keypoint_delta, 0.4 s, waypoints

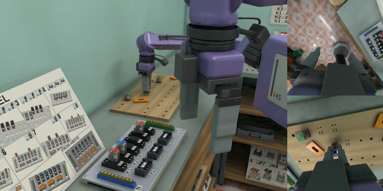R 17 496 1270, 0 100 0, 34 0 94, 20. L 92 219 398, 0 100 0, -28 0 96, 94. Camera 549, 0 39 92, 100 -1 0

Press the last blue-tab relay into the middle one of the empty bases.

R494433450507499519494499481 L500500500501500499501500499
